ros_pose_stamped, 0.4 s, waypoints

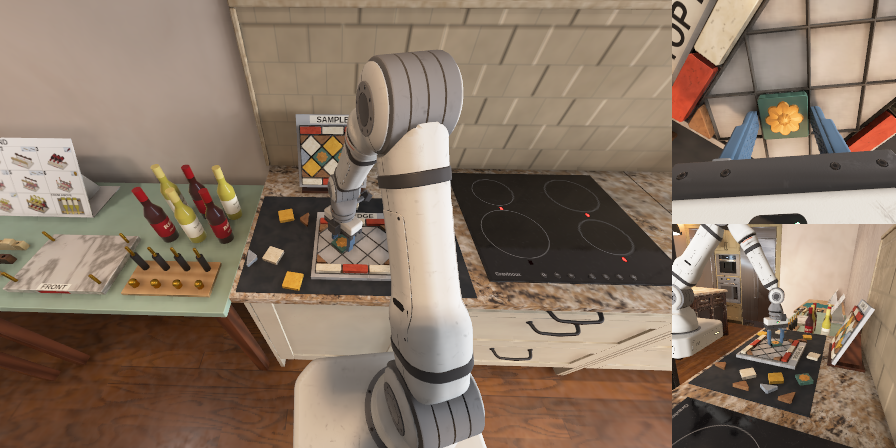R 509 83 946, 1 0 -100, -78 -62 -1, 56. Base. Camera 2 144 1603, 66 -5 -75, -8 -100 0
pose: {position: {x: 0.5094, y: 0.0827, z: 0.9457}, orientation: {x: -0.901, y: 0.433, z: -0.004, w: 0.004}}
gripper: {position: 0.0557}
base: {forward: 0.0000, left: 0.0000, turn_left: 0.000}

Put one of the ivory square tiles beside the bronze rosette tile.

pose: {position: {x: 0.5094, y: 0.0827, z: 0.9597}, orientation: {x: -0.900, y: 0.437, z: -0.005, w: 0.002}}
gripper: {position: 0.0551}
base: {forward: -0.0001, left: 0.0000, turn_left: 0.000}
